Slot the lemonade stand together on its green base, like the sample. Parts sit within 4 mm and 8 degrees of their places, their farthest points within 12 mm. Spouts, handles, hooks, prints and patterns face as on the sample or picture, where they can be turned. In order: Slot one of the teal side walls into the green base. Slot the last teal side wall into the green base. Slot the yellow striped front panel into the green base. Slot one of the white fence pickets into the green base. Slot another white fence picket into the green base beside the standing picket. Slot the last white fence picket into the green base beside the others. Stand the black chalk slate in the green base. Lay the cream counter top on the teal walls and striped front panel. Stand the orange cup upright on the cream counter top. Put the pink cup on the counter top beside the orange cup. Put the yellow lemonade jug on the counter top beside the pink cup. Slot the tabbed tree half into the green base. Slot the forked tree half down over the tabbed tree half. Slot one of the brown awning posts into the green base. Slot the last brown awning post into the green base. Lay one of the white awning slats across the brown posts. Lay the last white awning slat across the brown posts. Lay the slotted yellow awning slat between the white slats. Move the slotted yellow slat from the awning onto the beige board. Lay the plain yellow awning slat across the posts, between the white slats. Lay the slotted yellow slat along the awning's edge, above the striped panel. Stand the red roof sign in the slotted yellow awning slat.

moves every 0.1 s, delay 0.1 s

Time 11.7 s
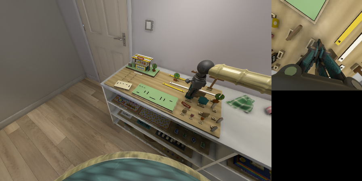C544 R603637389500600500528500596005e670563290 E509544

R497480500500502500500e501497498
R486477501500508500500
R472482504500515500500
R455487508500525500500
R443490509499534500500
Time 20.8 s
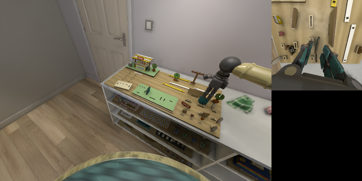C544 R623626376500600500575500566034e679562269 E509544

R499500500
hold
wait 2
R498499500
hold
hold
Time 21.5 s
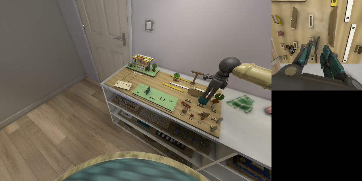C544 R623626376500600500575500566034e679562269 E509544

hold
R499507500500499500488
R499515501500498500500
R499520501
R499521500
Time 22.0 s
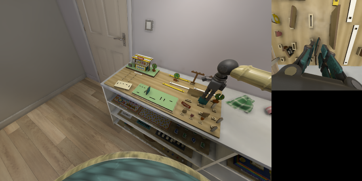C544 R623630376500600500574500568022e679563270 E509544

R499518500
R499513500
R499506500
hold
hold
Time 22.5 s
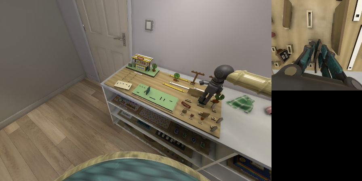C544 R623637376500600500574500568022e678565270 E509544

hold
hold
R499499500500500500478
hold
hold
hold
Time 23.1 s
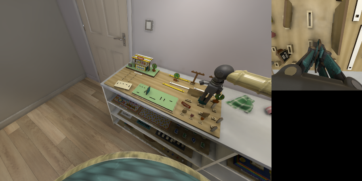C544 R622637376500600500574500568005e678565270 E509544

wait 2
R499489500
R498478500500501500500
R490474501500505500500
R479476502500510500500e496494510
R463480505500517500500e493494519
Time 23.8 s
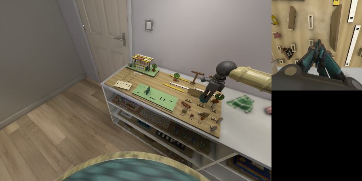C544 R620629377500600500577500564005e678562272 E509544

R451485507500522500500e488493530
R443490508499527500500
R439494508500530500500
R438496508500533500500
R437498508500534500500e476491542
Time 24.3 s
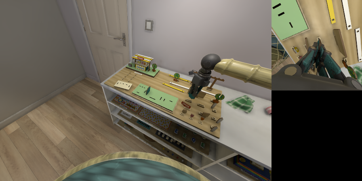C544 R595623380500600500596500528005e671558287 E509544

R438500508500533501500e474496542
R439502508500532501500
R441504508500530500500
R444507507501526500500
R454511506501520500500e475501530
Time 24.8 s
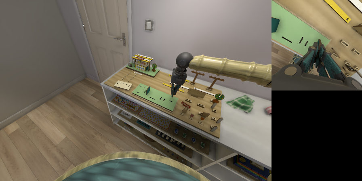C544 R562623384500600499595500468005e656553310 E509544

R466513504500514501500e480506523
R481514502500509501500
R493512501
R499507500
hold
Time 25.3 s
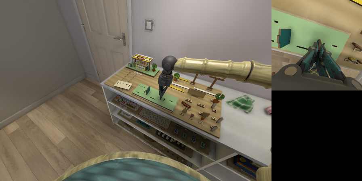C544 R547630386500600500585500447005e647554321 E509544

R500500500
hold
R500500500
R500503500
R500506499500501501500
R500507499
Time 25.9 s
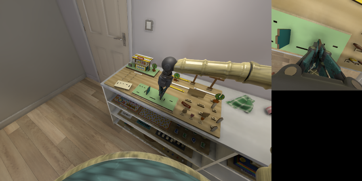C544 R547631386500600500585500447005e647555321 E509544

R500506499
hold
hold
R500506500
R500512500
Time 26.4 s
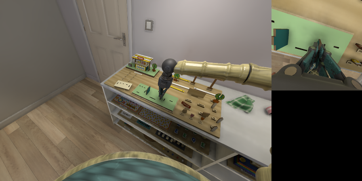C544 R547633386499600500584501446005e647556321 E509544

R500514500
R500515500
R500514500
hold
R500511500
